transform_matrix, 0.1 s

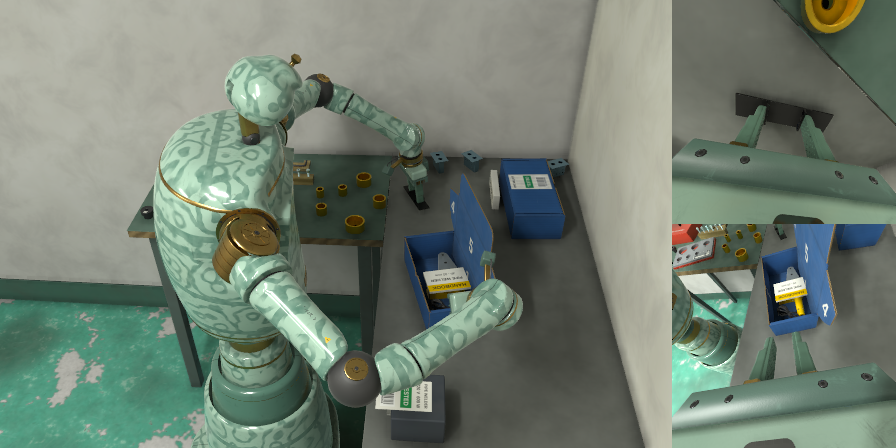R 500 -191 215, -8 74 -67, 99 11 0, 24. L 475 476 21, 13 6 -99, -28 96 2, 50. Base. Camera 260 -1200 1222, -2 79 -61, 100 -2 -5
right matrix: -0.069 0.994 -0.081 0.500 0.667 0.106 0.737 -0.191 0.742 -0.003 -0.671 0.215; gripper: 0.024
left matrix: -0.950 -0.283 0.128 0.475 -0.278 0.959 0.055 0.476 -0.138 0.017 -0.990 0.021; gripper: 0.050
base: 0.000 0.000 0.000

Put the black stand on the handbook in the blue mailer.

right matrix: -0.069 0.994 -0.080 0.500 0.667 0.106 0.738 -0.191 0.742 -0.003 -0.670 0.215
left matrix: -0.951 -0.283 0.127 0.475 -0.278 0.959 0.056 0.466 -0.138 0.018 -0.990 0.060; gripper: 0.044
base: 0.000 0.000 0.001
